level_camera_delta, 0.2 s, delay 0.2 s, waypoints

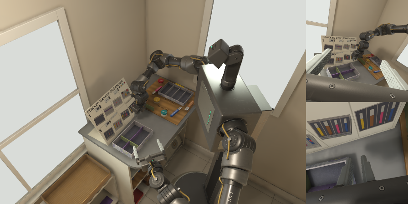R -116 1288 1179, -20 97 14, 57 0 82, 19. L -28 955 664, -29 7 95, 95 -8 29, 110. Base. Camera 1381, 0 70 71, 100 0 0

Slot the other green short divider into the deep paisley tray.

R540500600505501507500 L500499500 B500500500
